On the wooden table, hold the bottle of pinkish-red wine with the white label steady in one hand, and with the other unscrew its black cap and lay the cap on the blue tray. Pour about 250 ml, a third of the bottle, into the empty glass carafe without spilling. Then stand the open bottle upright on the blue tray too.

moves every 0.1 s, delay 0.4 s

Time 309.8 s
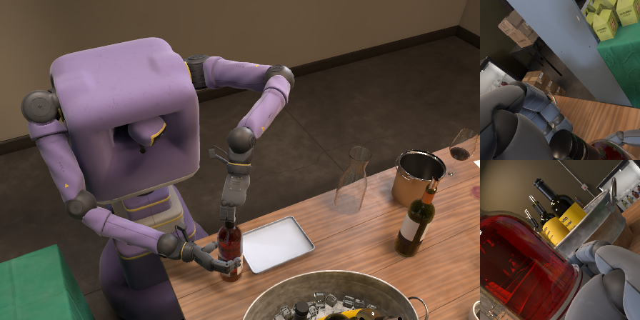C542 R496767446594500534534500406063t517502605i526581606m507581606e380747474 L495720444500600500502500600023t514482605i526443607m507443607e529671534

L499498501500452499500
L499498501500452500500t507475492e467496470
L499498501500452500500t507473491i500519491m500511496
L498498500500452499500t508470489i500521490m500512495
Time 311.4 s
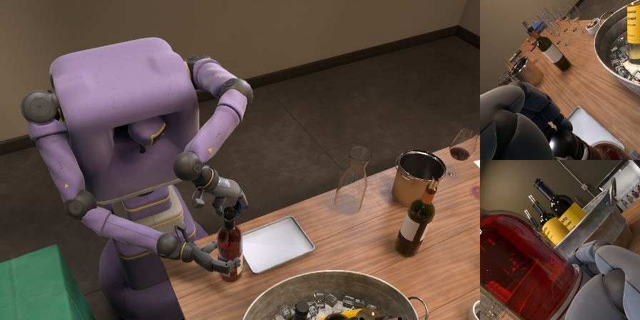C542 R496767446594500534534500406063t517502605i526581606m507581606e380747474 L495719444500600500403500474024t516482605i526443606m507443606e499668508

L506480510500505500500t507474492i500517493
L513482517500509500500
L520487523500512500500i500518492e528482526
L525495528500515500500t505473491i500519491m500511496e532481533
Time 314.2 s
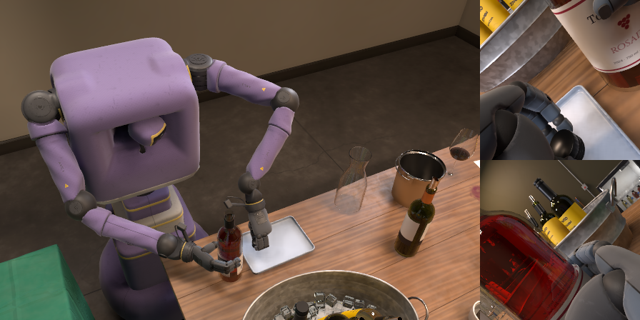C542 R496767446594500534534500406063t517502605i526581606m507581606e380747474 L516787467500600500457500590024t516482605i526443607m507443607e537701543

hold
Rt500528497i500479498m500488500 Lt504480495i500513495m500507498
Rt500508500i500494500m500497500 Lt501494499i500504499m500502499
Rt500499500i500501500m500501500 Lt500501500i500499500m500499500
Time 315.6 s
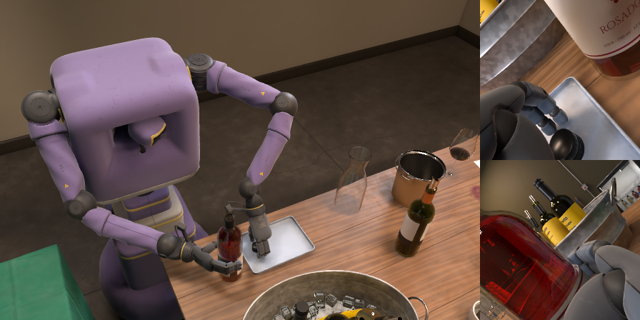C542 R496767446594500534534500406082t517488604i526593606m507593606e380747474 L516790467500600500457500590050t517493605i526427607m507427607e537703543

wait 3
R498498501 L499498500
R494498499 L499494500
R488498497 L498489500e501492499
R481498495 L498482501e502487500
R474499493 L499476501e503485503
R468498490 L500473501e503485504
R465498489 L499475501e502487503
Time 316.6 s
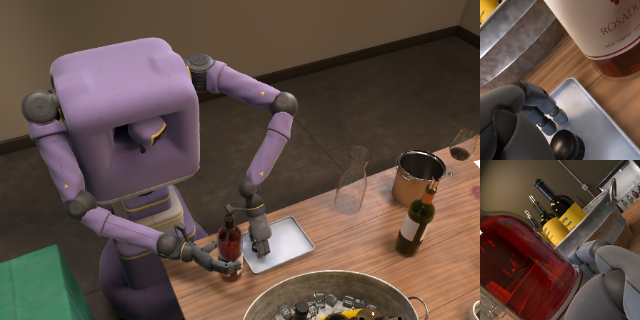C542 R494767446594500533533499406082t517488604i526593606m507593606e377748473 L516789467500600500457500590050t517493605i526427607m507427607e537701543

R467498490 L498481501e501490502
R472498492 L499487500e500494500
R480498494 Le500497499
R488499497
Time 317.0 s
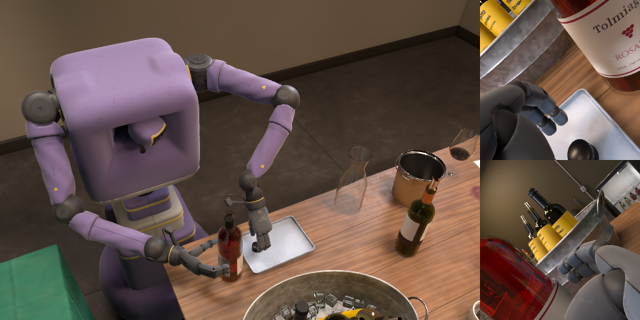C542 R483767442594500533533499406082t517488604i526593606m507593606e365749470 L516780467500600500457500590050t517493605i526427607m507427607e538695545

R494498499
hold
hold
hold
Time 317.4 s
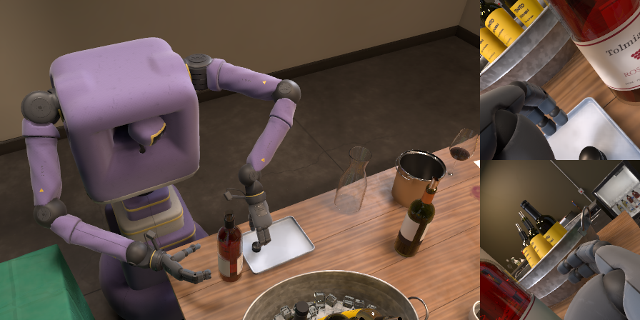C542 R472767438594500533533500406082t517488604i526593606m507593606e357748467 L516776467500600500457500590050t517493605i526427607m507427607e539693546

hold
hold
L500499501
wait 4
R495496499 L499498500498500502500t500505500i500494500m500494500
R490492497 L499497500497499504500t500517499i500482500m500482500
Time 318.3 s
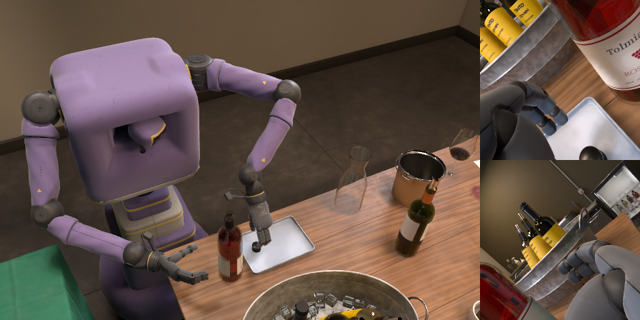C542 R472767438594500534534500406082t517488604i526593606m507593606e356748467 L516776467500600500457500590050t517493605i526427607m507427607e539693546

R483488493 L500496500495499507500t500518499i500482500m500482500
R477484490 L499496499493498511500
R470479487 L500496499491497513500
R467476486 L500496499490497515500
R469478487 L500495499489498516500
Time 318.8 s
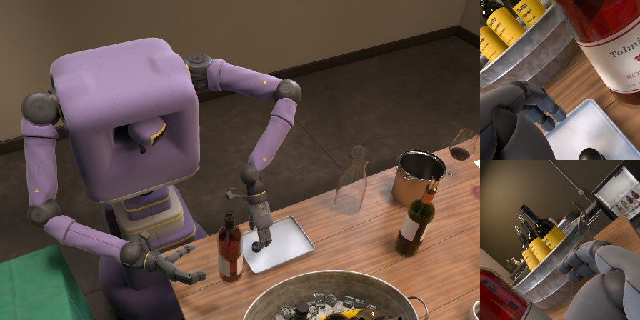C542 R468764436594500534534500406082t517488604i526593606m507593606e352747466 L516775467494600496457502590078t517506605i526413607m507413607e540694548

R474481489 L499495498489498516500
R481486492 L499496498490497516500
R487490496 L500497498490497516500
R494494499 L500497499489497516500
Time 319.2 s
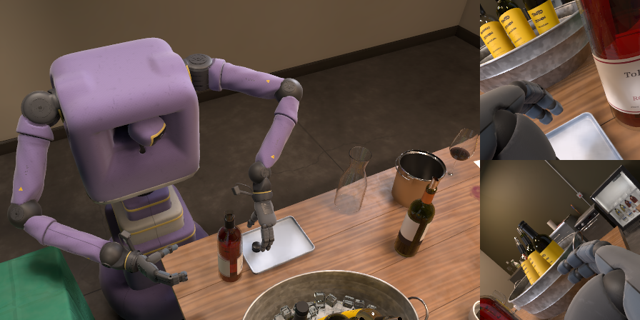C542 R455756430594501533533500406082t517488604i526593606m507593606e339742462 L516774466473595481453504588083t517511604i526408607m507408607e542698557

L499496499489497516500
L499496498489497516500
L498496497489497515500
L499497498489497515500
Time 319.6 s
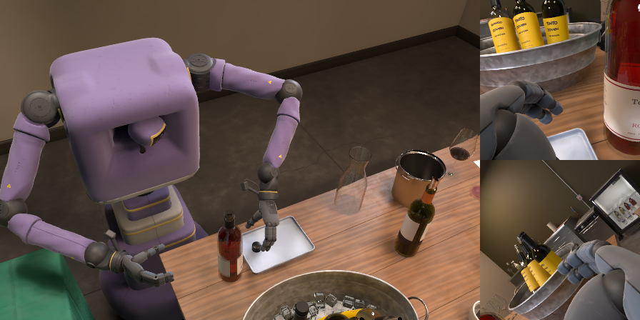C542 R450752427594500534534500406082t517488604i526593606m507593606e334737460 L515772464451579464447506585083t517511604i526408607m507408607e542705563

R499498501 L499497499489497516500
L498497498489498516500
L498497498489498516500
L498497498489497516500
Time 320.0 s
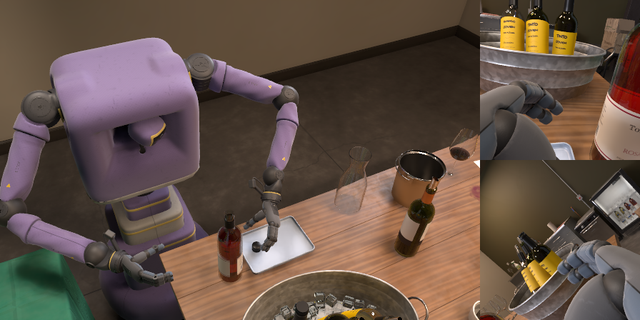C542 R450752427594500534534500406082t517488604i526593606m507593606e334737460 L515770462436559451443506582083t517511604i526408607m507408607e540716570

L499498498490497516500
L498498497490497516500
L498497497489497516500
L498497498490497514500
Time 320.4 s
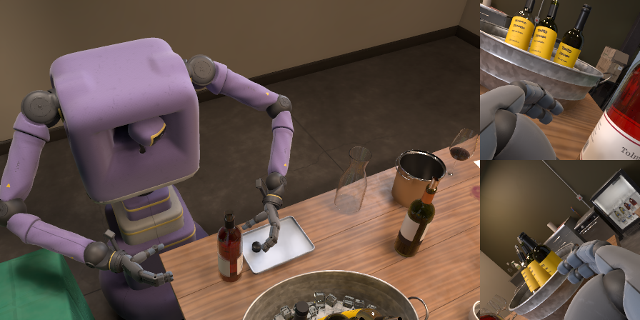C542 R450752427594500534534500406082t517488604i526593606m507593606e334737460 L514769461427537442439505579083t517511604i526408607m507408607e535729574

L498497499492497511500
L498498499494498508500
L498498499496499506500
L499498500
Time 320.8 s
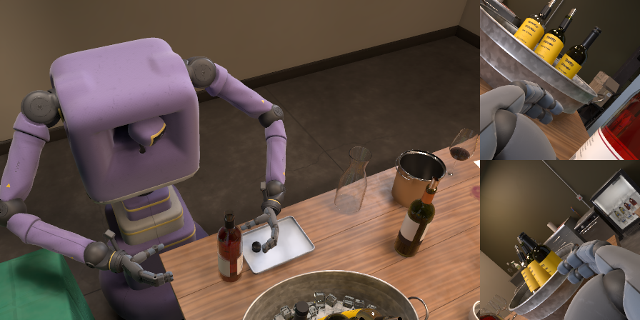C542 R450752427594500534534500406082t517488604i526593606m507593606e334737460 L514768460424511435435502576083t517511604i526408607m507408607e529739574

hold
hold
hold
hold
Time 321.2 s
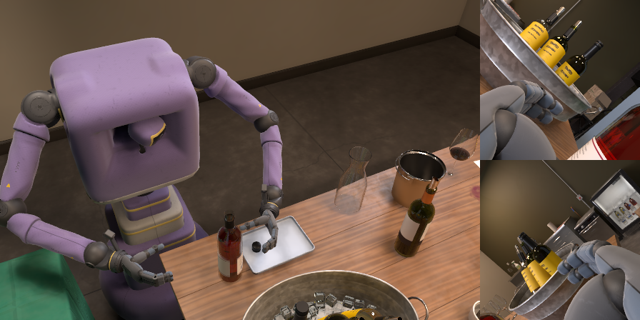C542 R450752427594500534534500406082t517488604i526593606m507593606e334737460 L513767459425500434434500575083t517511604i526408607m507408607e526742573

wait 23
L493498496
L486498490
L478498483
L473498478501501500500
L472498477
L475498480
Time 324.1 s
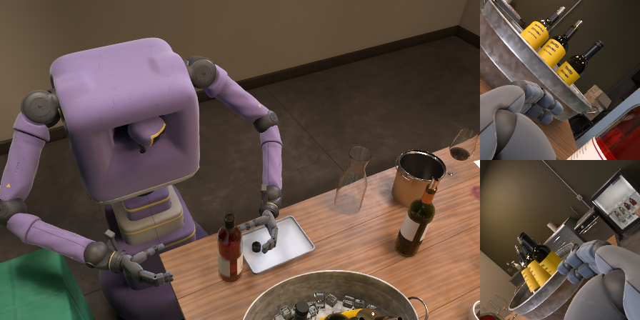C542 R450752427594500534534500406082t517488604i526593606m507593606e334737460 L512767458425500434434500575083t517511604i526408607m507408607e525744572

L478499483
L481499485
L486498489
L491498493
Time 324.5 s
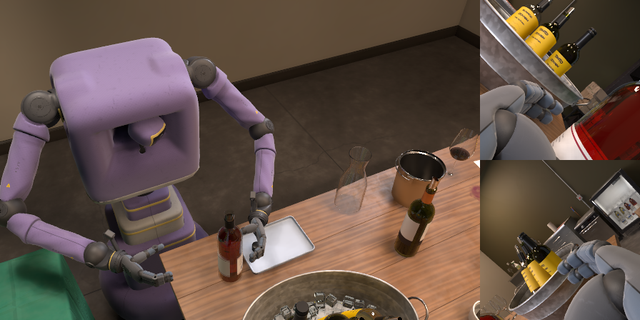C542 R450752427594500534534500406082t517488604i526593606m507593606e334737460 L500767447425500434434499575083t517511604i526408607m507408607e519748564

hold
hold
Lt500498501
hold
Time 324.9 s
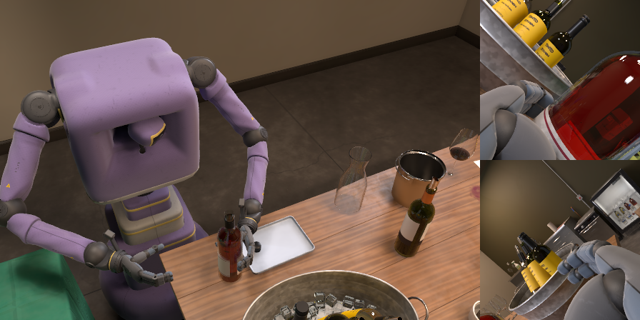C542 R449752427594500534534500406082t517488604i526593606m507593606e334737460 L494767442425500434434500575083t517512604i526408607m507408607e515751560

hold
Lt500497501
L499499500t500497501
Lt500497501
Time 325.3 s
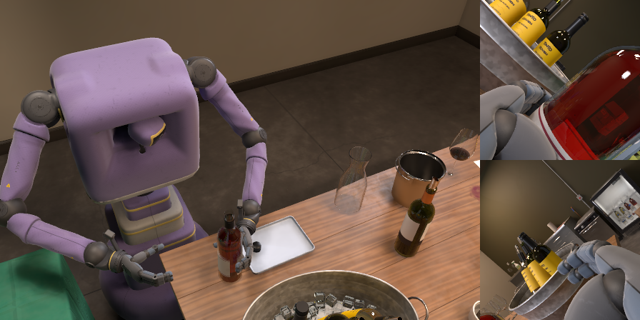C542 R449752427594500534534500406082t517488604i526593606m507593606e334737460 L493767442425500434434500575083t517513603i526408607m507408607e515751559

hold
Lt500499501i500505500m500505500
Lt500499500
hold
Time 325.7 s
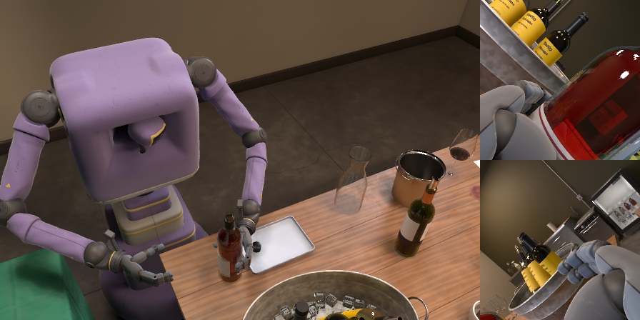C542 R449752427594500534534500406082t517488604i526593606m507593606e334737460 L493767442425500434434500575083t517511604i526408607m507408607e515751559

Lt499498501i500504500m500504500
Lt499498501i500504500m500504500
Li500504500m500504500
Li500504500m500504500
Li500504500m500504500
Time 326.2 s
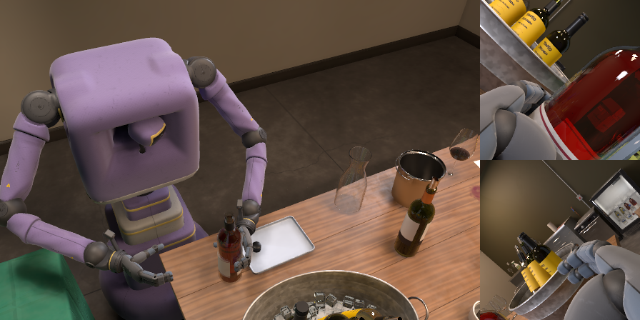C542 R449752427594500534534500406082t517488604i526593606m507593606e334737460 L493767442425500434434500575083t518513603i526413607m507413607e515751559

Li500504500m500504500
Li500504500m500504500
Li500504500m500504500
Li500504500m500499500
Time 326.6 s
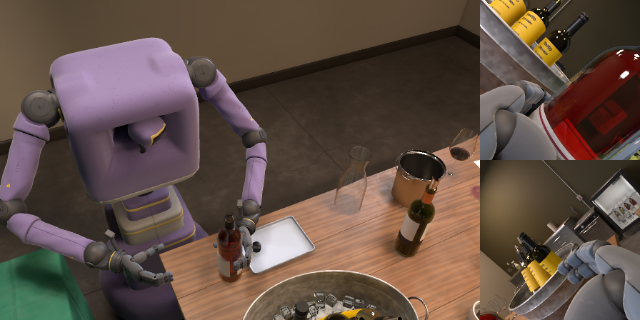C542 R450752427594500534534500406082t517488604i526593606m507593606e334737460 L493767442425500434434500575079t517513604i526418607m507418607e515751559

Lt500484504i500508500m500504500
Lt500469505i500518498m500509499
Lt501457503i500527495m500514499
Lt500462501i500528494m500515498
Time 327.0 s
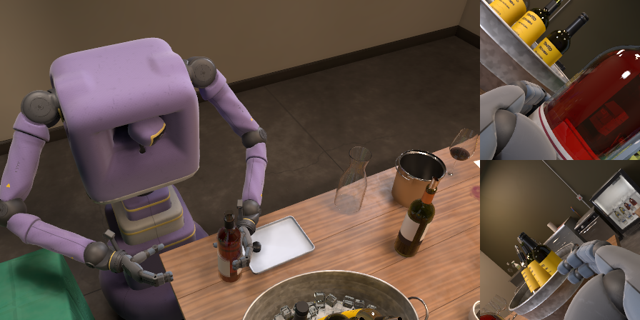C542 R450752427594500534534500406082t517488604i526593606m507593606e334737460 L493767442425500434434500575077t517513603i526421607m507421607e515751559

Lt500466501i500529494m500517498
Lm500518498
hold
hold
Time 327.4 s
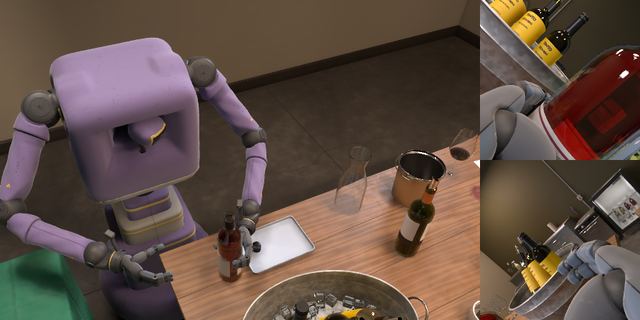C542 R449752427594500534534500406082t517488604i526593606m507593606e334737460 L493767442425500434434500575067t518503606i526421607m507421607e515751559

hold
hold
Lt499470501
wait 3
L500493500
L500487501
L501477502499499500500
L503467505498498499500
L509465514500495498500
L516472522501492498500
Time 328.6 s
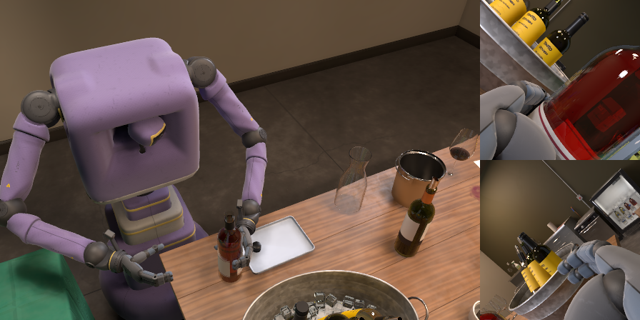C542 R450752427594500534534500406082t517488604i526593606m507593606e334737460 L493767442425501434434499575066t516502606i526421607m507421607e515751560

L523481530502488498500
L528489537503485497500t505470501i500530493e482514540
L531493541503483497500e478513541
L533494542503483497500
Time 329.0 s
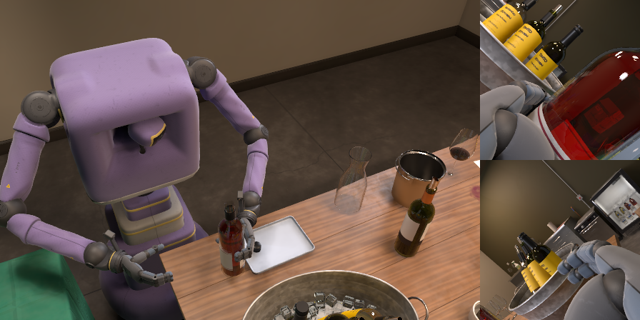C542 R450752427594500534534500406082t517488604i526593606m507593606e334737460 L497756446429502430430499571066t514502606i526421607m507421607e516752569

L533495542503483496500
L533495542503482496500
L532496542503482496500
L532496542503482496500t505471501
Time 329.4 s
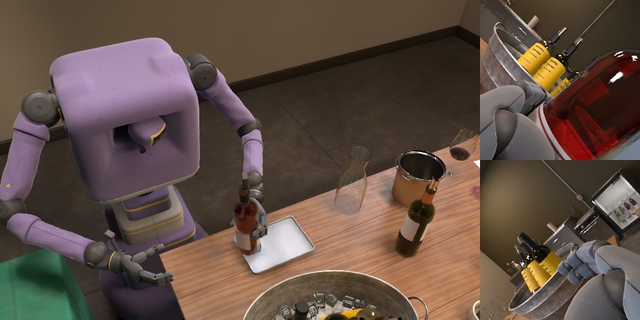C542 R450752427594500534534500406082t517488604i526593606m507593606e334737460 L510754461447508416416499554065t515502606i526421607m507421607e507757587

L532495541503482496500
L532495541504483497500
L532495541504483497500e480502513
L532496541503482496500e479502509
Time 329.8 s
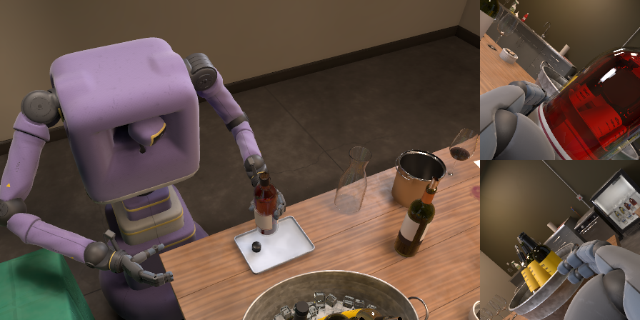C542 R450752427594500534534500406082t517488604i526593606m507593606e334737460 L528754482474516405404502526065t515502606i526421607m507421607e494760600

L532496540503482496500
L532495540504482496500
L532496540504482496500
L532496540503483496500t505472501
